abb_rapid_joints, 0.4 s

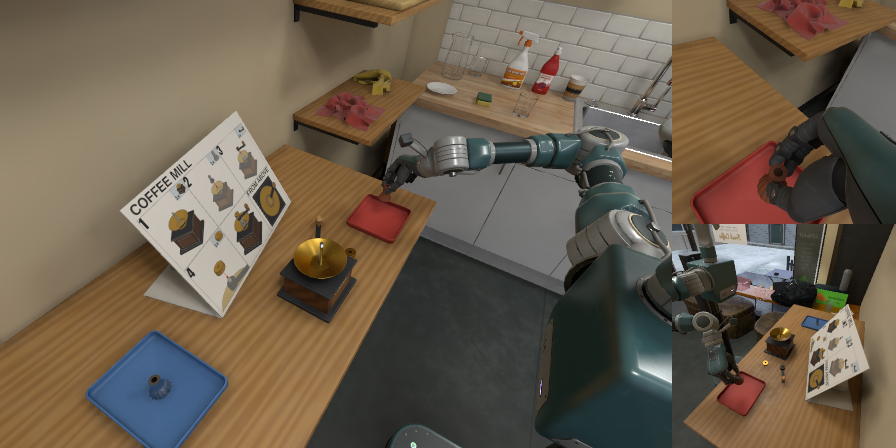R joints 106 90 -111 124 -135 71 -66, 489 -392 123, 37 21 -91, 47 -88 -1, 11, tips 15 33 124, 24 59 125, 7 58 125, -10 43 56, -22 42 51. Torso joints 705. Base. Camera 295 365 675, 30 -67 -68, -87 -48 9
MoveAbsJ [105.7,89.8,-111.5,124.0,-135.1,70.9,-66.1], vmax, fine, tool0;
g_MoveTo 11.0;
Set_thumb [14.9,32.6,124.0];
Set_index [23.8,59.0,125.5];
Set_middle [6.7,58.3,125.2];
Set_ring [-9.8,43.0,55.9];
Set_little [-21.9,41.8,51.1];
Set_torso [705.4];
Set_base [0.0,0.0,0.0];

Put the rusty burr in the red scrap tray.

MoveAbsJ [99.1,85.2,-116.8,122.3,-144.3,70.1,-52.3], vmax, fine, tool0;
g_MoveTo 0.0;
Set_thumb [16.7,46.4,120.1];
Set_index [22.1,50.3,122.6];
Set_middle [6.2,51.6,122.3];
Set_ring [-9.9,43.2,55.8];
Set_little [-21.1,41.1,52.0];
Set_torso [709.4];
Set_base [0.1,-0.1,0.0];
